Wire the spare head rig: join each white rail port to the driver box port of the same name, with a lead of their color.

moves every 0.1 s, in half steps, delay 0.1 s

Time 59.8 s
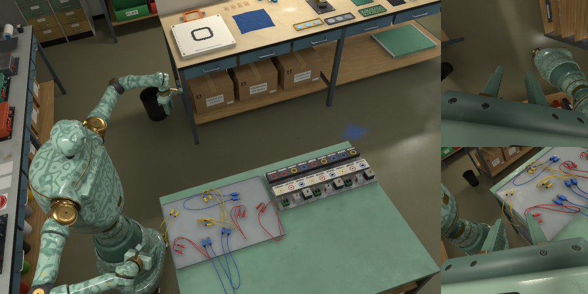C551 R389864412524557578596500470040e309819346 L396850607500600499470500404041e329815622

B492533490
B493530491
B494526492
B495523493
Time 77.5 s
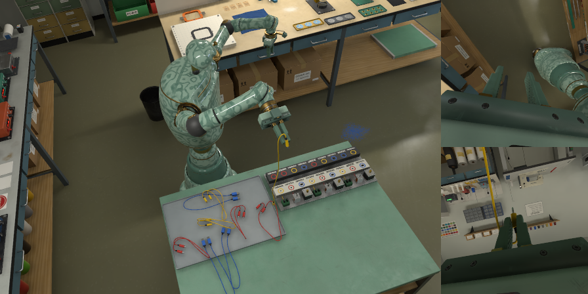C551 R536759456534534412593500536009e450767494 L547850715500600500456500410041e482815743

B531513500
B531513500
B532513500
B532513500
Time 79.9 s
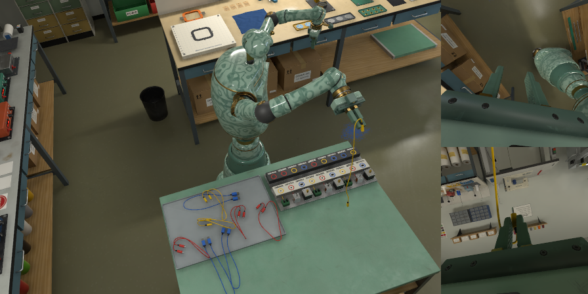C551 R605759468534534412593500536009e520767506 L615850727500600500456500410041e551815755

hold
hold
hold
hold
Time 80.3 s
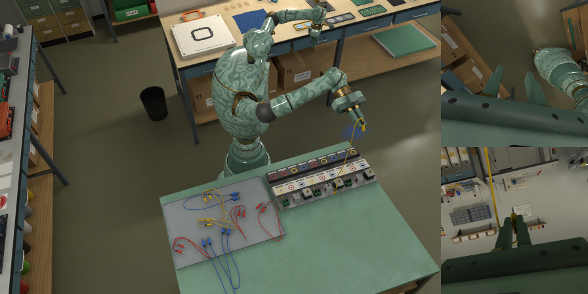C551 R606759468534534412593500536009e521767506 L615850727500600500456500410041e552815755

hold
hold
hold
hold
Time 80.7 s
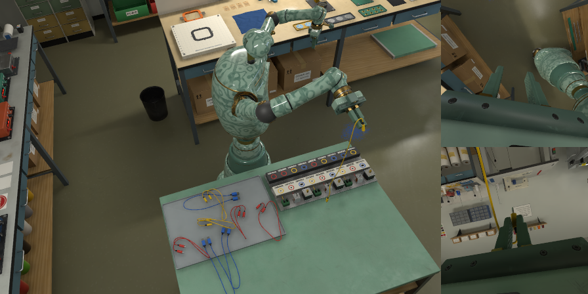C551 R606759468534534412593500536009e521767506 L615850727500600500456500410041e552815755

hold
hold
hold
hold
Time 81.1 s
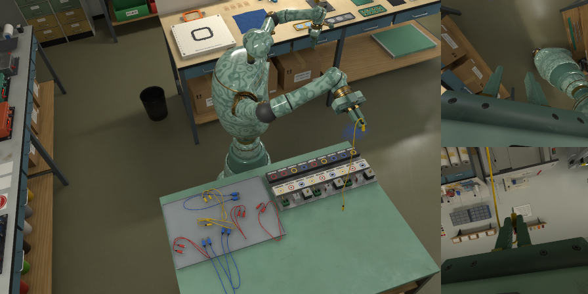C551 R606759468534534412593500536009e521767506 L615850727500600500456500410041e552815755

hold
hold
hold
hold
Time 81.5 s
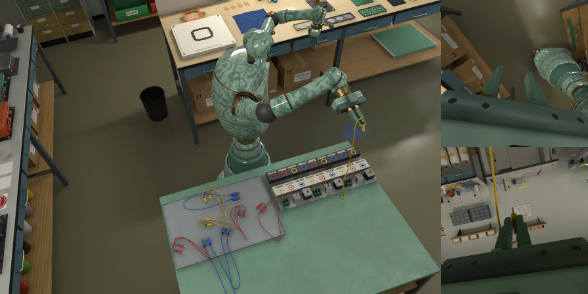C551 R606759468534534412593500536009e521767506 L615850727500600500456500410041e552815755

hold
hold
R501514490
R507530478
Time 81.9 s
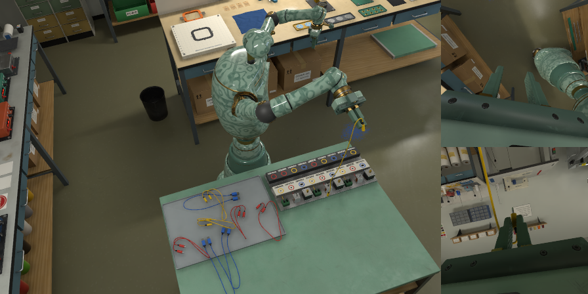C551 R606759468534534412593500536009e521767506 L615850727500600500456500410041e552815755

R512550464
R515560456
R517568455
R516566457502498499500
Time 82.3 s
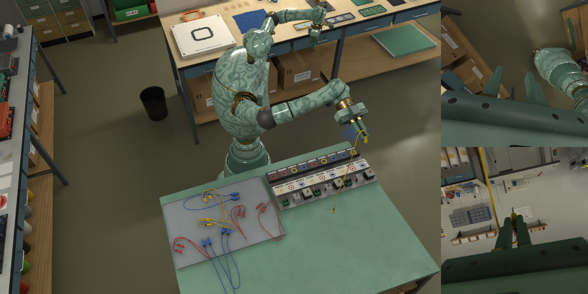C551 R609770461534534412593500536009e522773503 L615850727500600499456500410041e552815755

R514556467
R509544479
R508538489
R506536494
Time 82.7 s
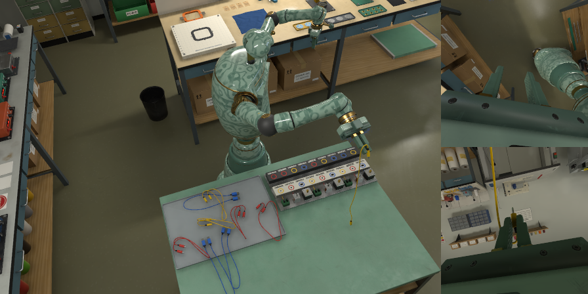C551 R611781454535534413593499537009e522779499 L615850727500600500456500410041e552815755

R506536499
R505538502
R507546510
R509558520501500502500e505502502
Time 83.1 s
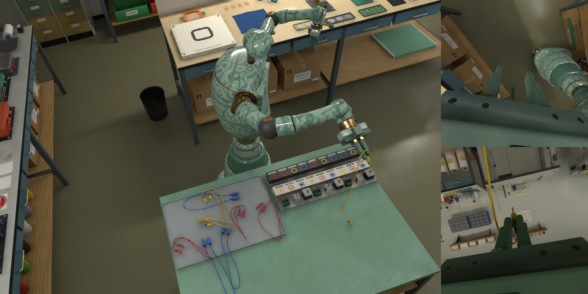C551 R613789454535534413593499537009e523782497 L615850727500600500456500410041e552815755

R512574535e511494508
R517588552e520492512
R522596575505500502500e539496518
R527596592511502503500
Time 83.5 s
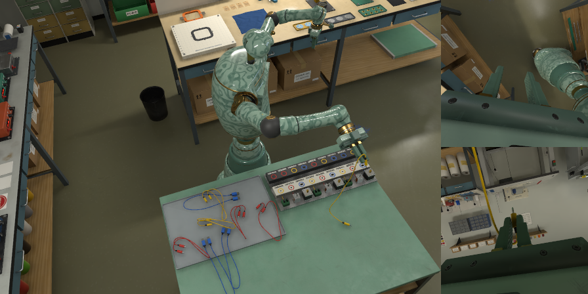C551 R616806463535534413593500537009e525782498 L615850727500600500456500410041e552815755

R533590607516502505500
R535582615519502506500
R535578615520504507500
R535578615520504507500
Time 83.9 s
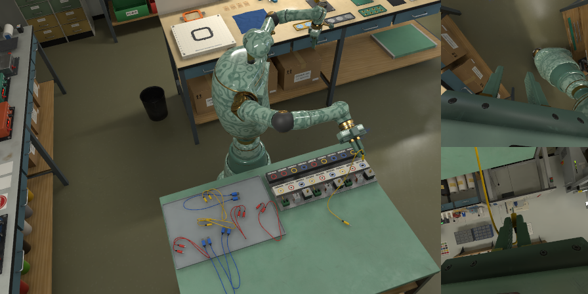C551 R623824485532545416594499535009e538782505 L616850727500600500456500410041e552815755

R536578617520502507500
R535578615519502506500
R533578616519502506500e570542558
R534576618519502506500e567550561
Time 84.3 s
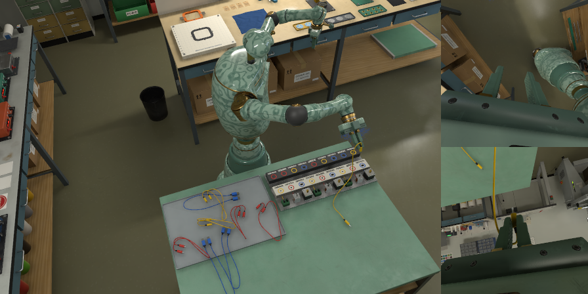C551 R631841510527557423595499532009e554786517 L615850727500600500456500410041e552815755

R533576616519502506500
R533578616519502506500
R535582615517502507500
R534584609516502505500
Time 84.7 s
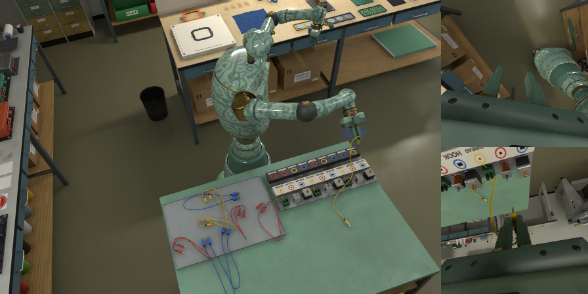C551 R638857534522568430595500530009e567797532 L615850727500600500456500410041e552815755

R529596591511500503500
R521602568505500502500
R515596544
R511582528501498497500
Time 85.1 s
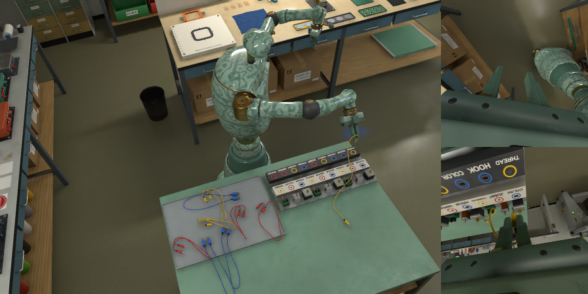C551 R643878552519573435596501528009e575812549 L615850727500600500456500410041e552815755

R507562512
R501542502
R499522498
hold
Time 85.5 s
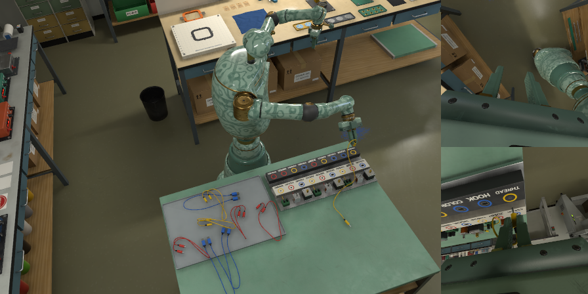C551 R644890555520573435596500529009e576822555 L615850727500600500456500410041e552815755

hold
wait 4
R499496498
hold
hold
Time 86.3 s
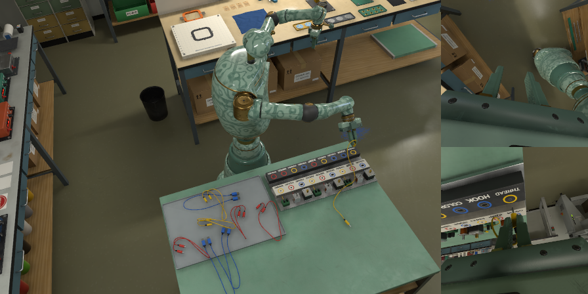C551 R644890555520573435596500529009e576823555 L615850727500600499456500410041e552815755

hold
R500512496498500501500
R499524489497500499500
R498530488496500500500
R499524489
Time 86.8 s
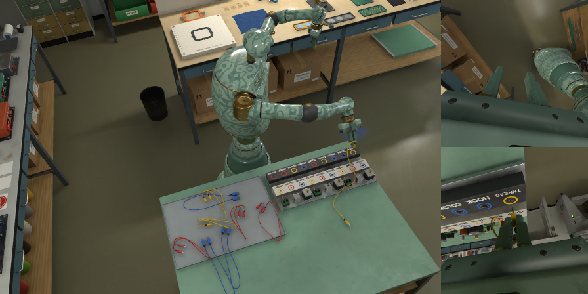C551 R644892554520573434596500529009e576825556 L615850727500600499456500410041e552815755

R500520496497500499500
R499512498
R500510500
R500508500
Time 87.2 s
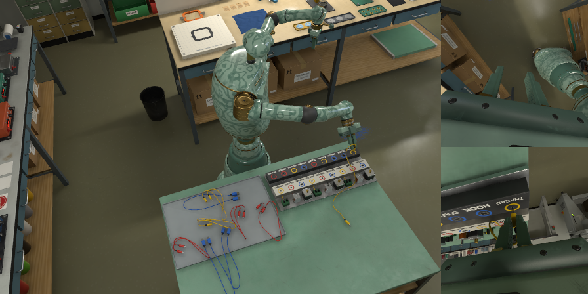C551 R644897552520571433596501529009e575828557 L615850727500600500456500410041e552815755

R498506501
hold
hold
R498508501
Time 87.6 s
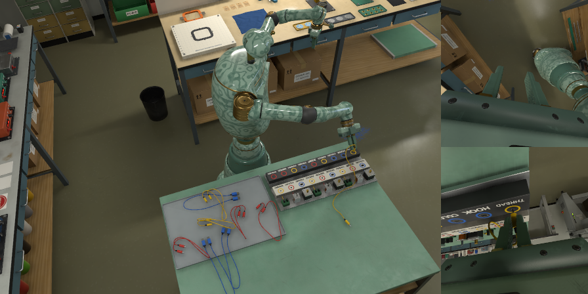C551 R644898552520571432596500529009e575829557 L615850727500600500456500410041e552815755

R498512501503500501500
R498518501
R498522501505500502500
R498524501
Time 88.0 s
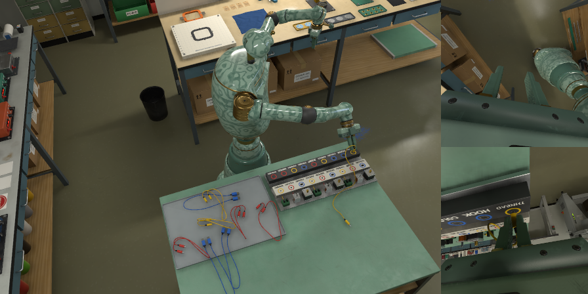C551 R644899552520571432596500529009e575830558 L615850727500600499456500410041e552815755

R498522501506500503500
R498518501
hold
hold
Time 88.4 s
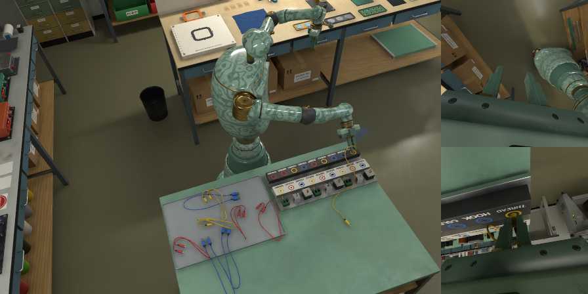C551 R644900552520571433596500529009e575831559 L615850727500600499456500410041e552815755

R498510501503498501500
R498504501501498502500
R498500501501500502500
R498496501500500500500
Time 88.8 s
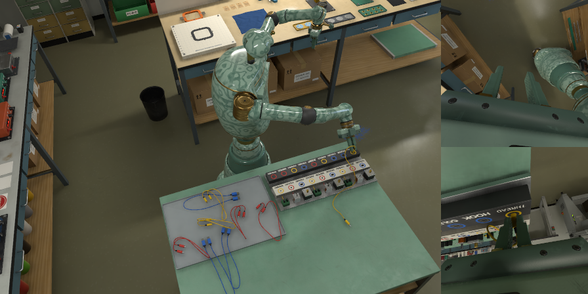C551 R644900552520571433596500529009e575831558 L615850727500600500456500410041e552815755

hold
hold
R498496501500500500531
R498498501
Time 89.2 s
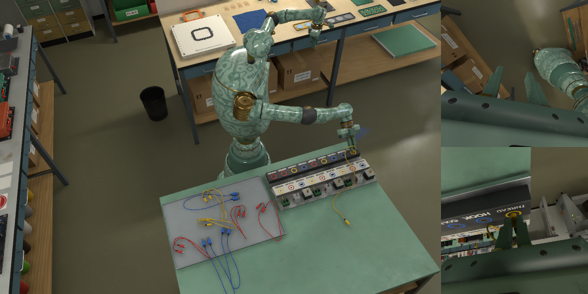C551 R644900552520571433596500529009e575830558 L616850727500600500456500410041e552815755

hold
R499498503
R496484509
R493466517
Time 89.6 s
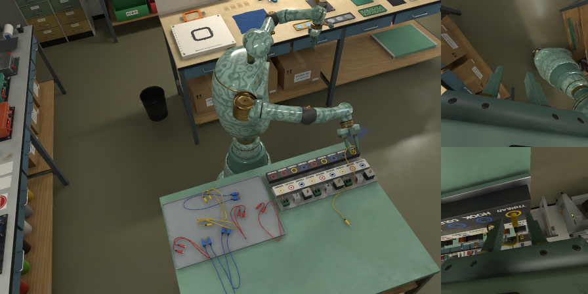C551 R644900552520571433596500529040e575830558 L615850727500600500456500410041e552815755

R489440517500502500500
R485422510501506502500
R486404487504516500500
R486398465507524501500
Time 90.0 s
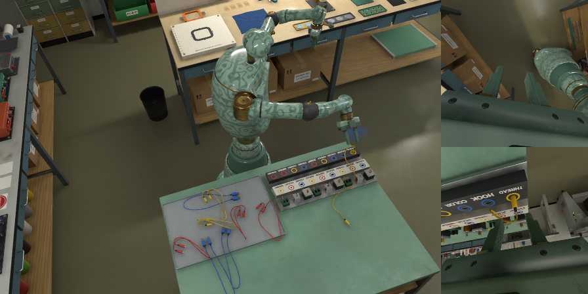C551 R642886555518572433596500527040e576821556 L615850727500600499456500410041e552815755

R486396449508530502500
R487398441508532502500
R490408444505530502500
R492420452503524501500
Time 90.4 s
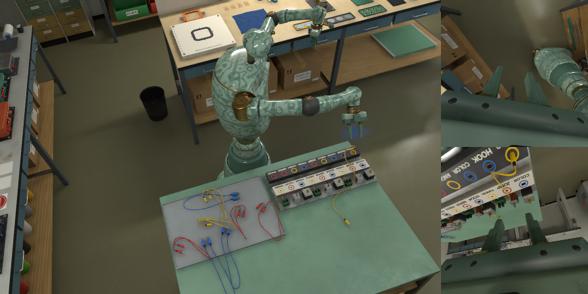C551 R639865545504576435600500506040e575807550 L615850727500600499456500410041e552815755

R493442463503516501500
R495460473502510499500
R497480486500506500500
hold
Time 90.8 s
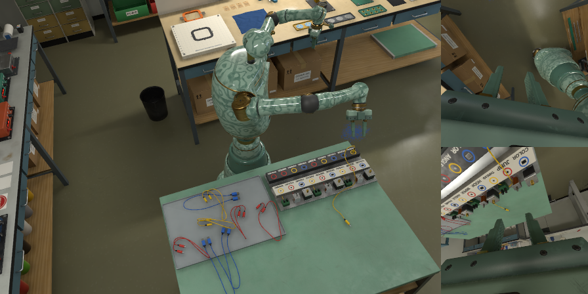C551 R638854538498577436600500496040e573800548 L615850727500600500456500410041e552815755

hold
hold
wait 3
R498500501
hold
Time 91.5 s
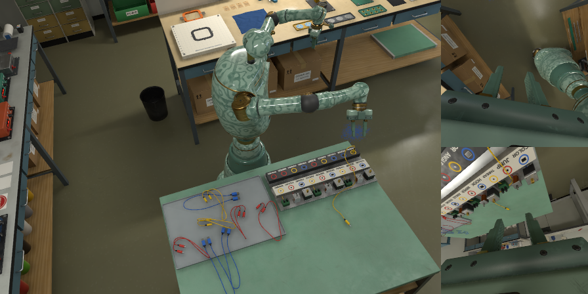C551 R638854538497577436600500495040e573800548 L615850727500600500456500410041e552815755

hold
hold
R494502485500504496500
R488504465500512487500
R483508443501522477500
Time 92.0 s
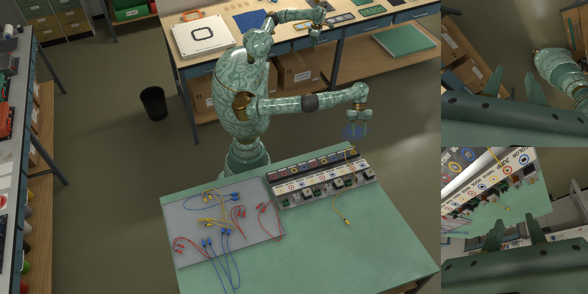C551 R638854537497577436600499494040e573800547 L616850727500600499456500410041e552815755

R478512425503532467500e474508418
R473516412503544455500
R470518402505554445500
R471516404507560442500e450508411
